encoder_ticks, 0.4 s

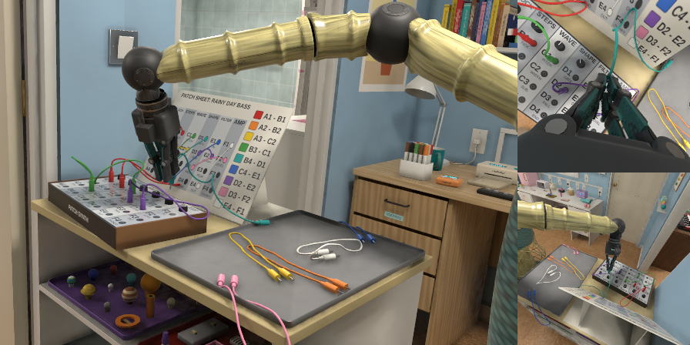R joints 112 4 60 66 104 87 -56, 903 44 948, 14 -35 -93, -93 -36 0, 5. Torso joints 536. Base. Camera -20 678 1217, 69 -68 -23, -69 -72 8
3328,2093,2727,2804,3232,3039,1408,5,536,0,0,2048

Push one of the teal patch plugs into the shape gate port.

3335,2077,2703,2843,3100,2939,1213,0,535,0,0,2048
